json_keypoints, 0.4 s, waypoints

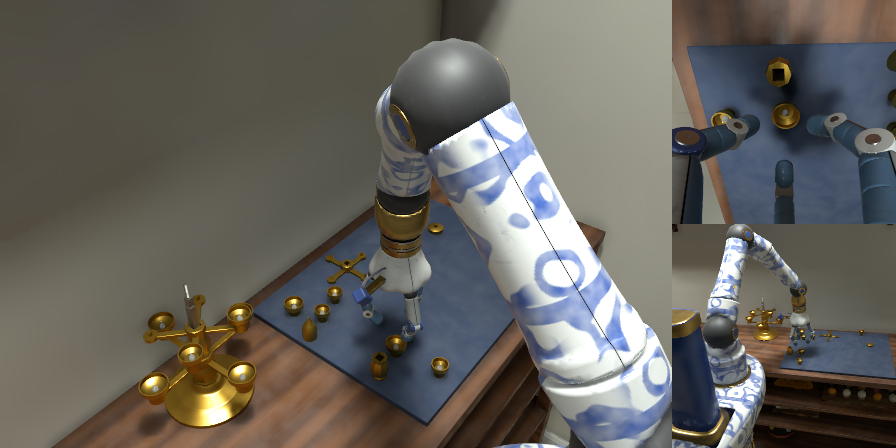R 435 -188 95, 0 -1 -100, 86 -52 1, 49, tips 0 -33 146, 28 16 147, -28 16 147. Base. Camera 53 394 802, 52 -61 -60, -77 -64 -3
{"arm": {"points": [435.1, -187.3, 214.8, 405.7, -170.8, 94.6, 464.4, -206.2, 95.0], "thumb": [0.0, -32.9, 146.4], "index": [27.5, 15.9, 147.0], "middle": [-27.7, 16.4, 146.8]}, "base": [0.0, 0.0, 0.000]}

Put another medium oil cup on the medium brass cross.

{"arm": {"points": [436.8, -188.5, 158.9, 407.3, -172.2, 38.7, 466.3, -207.1, 39.1], "index": [27.6, 16.0, 147.0], "middle": [-27.8, 16.4, 146.8]}, "base": [0.1, 0.1, 0.000]}
